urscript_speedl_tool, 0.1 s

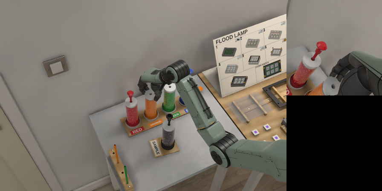R 4 1164 916, -1 100 1, -71 -1 71, 44, tips 20 23 149, 31 86 150, 8 87 149, -13 52 67. Camera 1339, -2 79 61, 100 2 0

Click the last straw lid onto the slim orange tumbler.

speedl(in_tool([0.000, -0.004, 0.034, 0.00, 0.00, 0.00]), a=5)
rq_move(190)
set_thumb([0.000, 0.000, 0.000])
set_index([0.000, 0.000, 0.000])
set_middle([0.000, 0.000, 0.000])
set_ring([0.000, 0.000, 0.000])
